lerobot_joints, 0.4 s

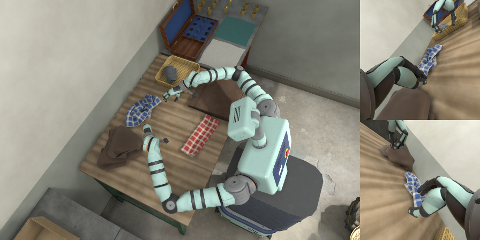R joints 89 62 -45 98 89 -64 37, 682 -114 896, 24 19 -95, 75 58 31, 43, tips 13 12 104, 18 67 105, 4 68 105. L joints 86 58 -37 93 94 -68 26, 691 123 897, 23 -21 -95, -71 64 -31, 0, tips 12 -35 104, 18 -42 105, 3 -41 105. Torso joints 75. Base. Camera 185 601 2148, 27 -43 -86, -89 -45 -5
{"right_j1.pos": 89.3, "right_j2.pos": 62.0, "right_j3.pos": -44.9, "right_j4.pos": 97.9, "right_j5.pos": 88.8, "right_j6.pos": -64.2, "right_j7.pos": 36.7, "right_grip.pos": 54, "right_thumb_x.pos": 12.7, "right_thumb_y.pos": 11.5, "right_thumb_z.pos": 104.0, "right_index_x.pos": 17.7, "right_index_y.pos": 67.4, "right_index_z.pos": 105.2, "right_middle_x.pos": 3.6, "right_middle_y.pos": 67.6, "right_middle_z.pos": 104.8, "left_j1.pos": 85.6, "left_j2.pos": 58.4, "left_j3.pos": -37.0, "left_j4.pos": 93.2, "left_j5.pos": 93.9, "left_j6.pos": -68.3, "left_j7.pos": 26.2, "left_grip.pos": 0, "left_thumb_x.pos": 11.9, "left_thumb_y.pos": -35.3, "left_thumb_z.pos": 103.9, "left_index_x.pos": 18.3, "left_index_y.pos": -42.3, "left_index_z.pos": 105.3, "left_middle_x.pos": 3.2, "left_middle_y.pos": -40.7, "left_middle_z.pos": 104.6, "t1.pos": 74.8, "forward.pos": 0.0, "left.pos": 0.0, "turn_left.pos": 0.0}

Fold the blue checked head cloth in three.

{"right_j1.pos": 94.2, "right_j2.pos": 56.3, "right_j3.pos": -48.6, "right_j4.pos": 92.0, "right_j5.pos": 82.5, "right_j6.pos": -69.0, "right_j7.pos": 46.8, "right_grip.pos": 54, "right_thumb_x.pos": 12.7, "right_thumb_y.pos": 12.1, "right_thumb_z.pos": 104.1, "right_index_x.pos": 17.7, "right_index_y.pos": 67.6, "right_index_z.pos": 105.2, "right_middle_x.pos": 3.6, "right_middle_y.pos": 68.0, "right_middle_z.pos": 105.0, "left_j1.pos": 85.5, "left_j2.pos": 58.4, "left_j3.pos": -37.0, "left_j4.pos": 93.1, "left_j5.pos": 93.8, "left_j6.pos": -68.3, "left_j7.pos": 26.1, "left_grip.pos": 0, "left_thumb_x.pos": 12.2, "left_thumb_y.pos": -38.3, "left_thumb_z.pos": 102.8, "left_index_x.pos": 17.8, "left_index_y.pos": -39.8, "left_index_z.pos": 104.4, "left_middle_x.pos": 3.3, "left_middle_y.pos": -39.9, "left_middle_z.pos": 104.2, "t1.pos": 74.7, "forward.pos": 0.1, "left.pos": 0.2, "turn_left.pos": 0.0}
